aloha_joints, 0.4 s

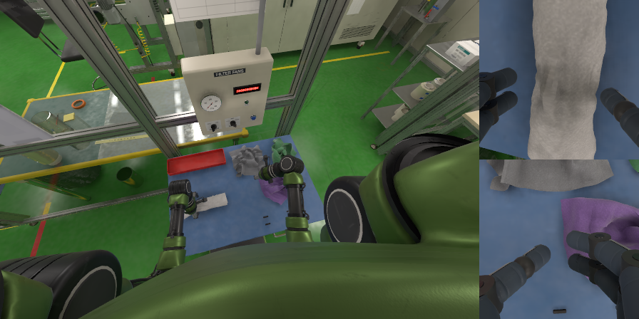R joints 14 -20 120 42 -95 76, 380 -211 971, 26 0 -97, 0 -100 0, 14, tips 0 -16 145, 12 15 146, -12 15 146. L joints -8 -13 99 6 -113 8, 344 170 859, 21 -5 -98, -98 0 -21, 74, tips 0 46 145, 12 -45 147, -12 -45 147. Torso joints 787. Base. Camera 94 -15 1773, 45 -11 -88, -23 -97 0
[-0.137, -0.232, 1.729, 0.113, -1.976, 0.134, 0.59, 0.000, 0.046, 0.145, 0.012, -0.045, 0.147, -0.012, -0.045, 0.147, 0.247, -0.356, 2.102, 0.741, -1.664, 1.331, 0.11, 0.000, -0.016, 0.145, 0.012, 0.015, 0.146, -0.012, 0.015, 0.146, 0.787, 0.000, 0.000, 0.000]

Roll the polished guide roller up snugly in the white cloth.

[-0.142, -0.143, 1.548, 0.121, -1.994, 0.141, 0.59, 0.000, 0.047, 0.146, 0.012, -0.045, 0.147, -0.012, -0.046, 0.147, 0.247, -0.356, 2.102, 0.741, -1.664, 1.331, 0.12, 0.000, -0.016, 0.145, 0.012, 0.015, 0.146, -0.012, 0.015, 0.146, 0.787, 0.000, 0.000, 0.000]
